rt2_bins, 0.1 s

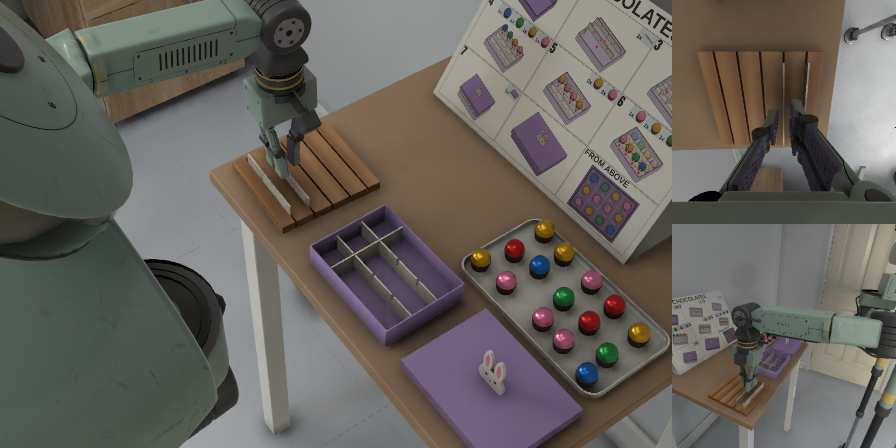R 584 359 62, 1 0 -100, -100 5 -1, 14. Base. Camera 99 -472 1054, 36 53 -76, 82 -57 0

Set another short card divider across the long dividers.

0 128 128 124 128 128 128 225 128 128 128
